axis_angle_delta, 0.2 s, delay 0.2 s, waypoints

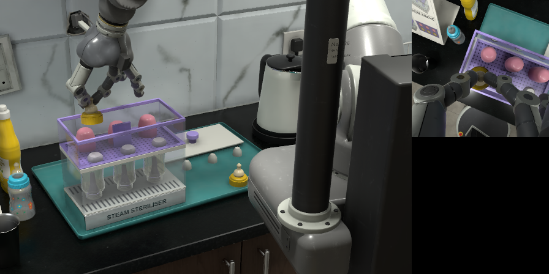R 542 390 306, 31 24 -92, 53 -85 -4, 7, tips 0 -16 176, 30 111 167, 0 15 178, -30 111 167. Base. Camera -810 524 874, 86 -25 -44, -27 -96 1

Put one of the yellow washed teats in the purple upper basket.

position: -0.1 -0.1 -1.7; rotation: 0.93 -0.35 0.10 0.1; gripper: 0.0; thumb: 0.0 0.2 -0.1; index: 0.0 0.1 0.0; middle: 0.0 -0.5 -0.2; ring: 0.0 0.0 0.0
base: 0.1 0.0 0.0
